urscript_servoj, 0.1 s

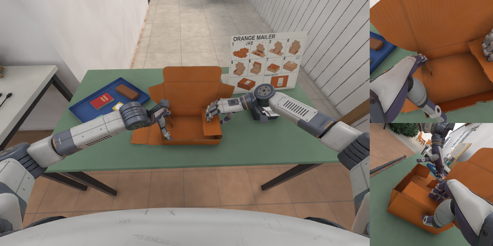R joints 52 47 -67 83 125 -58 -81, 524 -135 857, 0 38 -92, -1 92 38, 48, tips 15 15 124, 21 78 126, 4 78 125, -12 78 121, -28 80 109. L joints 43 43 -65 116 36 -64 87, 493 67 853, -11 -48 -87, -98 -12 19, 96, tips 14 29 113, 23 -122 114, 3 -123 114, -12 -123 111, -29 -119 90. Torso joints 702. Base. Head 0 55. Camera 121 0 1403, 58 0 -81, 0 -100 0
servoj([0.9024, 0.8211, -1.1689, 1.4522, 2.1860, -1.0074, -1.4171]) # right
rq_move(127) # right
set_thumb([0.015, 0.015, 0.124]) # right
set_index([0.021, 0.078, 0.126]) # right
set_middle([0.004, 0.078, 0.125]) # right
set_ring([-0.012, 0.078, 0.121]) # right
set_little([-0.028, 0.080, 0.109]) # right
servoj([0.7586, 0.7482, -1.1422, 2.0217, 0.6364, -1.1236, 1.5100]) # left
rq_move(0) # left
set_thumb([0.014, 0.029, 0.113]) # left
set_index([0.023, -0.122, 0.114]) # left
set_middle([0.003, -0.123, 0.114]) # left
set_ring([-0.012, -0.123, 0.111]) # left
set_little([-0.029, -0.119, 0.090]) # left
set_torso([0.702])
set_base([0.000, 0.000, 0.0000])
set_head([0.0033, 0.9529])

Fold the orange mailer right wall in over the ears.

servoj([0.9044, 0.8178, -1.1699, 1.4482, 2.1853, -1.0086, -1.4155]) # right
rq_move(136) # right
set_thumb([0.015, 0.019, 0.124]) # right
set_middle([0.004, 0.078, 0.126]) # right
servoj([0.6879, 0.7675, -1.1551, 2.0391, 0.4908, -1.0362, 1.5230]) # left
set_thumb([0.015, 0.030, 0.112]) # left
set_index([0.013, -0.121, 0.113]) # left
set_middle([0.010, -0.123, 0.114]) # left
set_ring([-0.012, -0.124, 0.111]) # left
set_little([-0.029, -0.120, 0.089]) # left
set_base([0.000, 0.000, 0.0001])
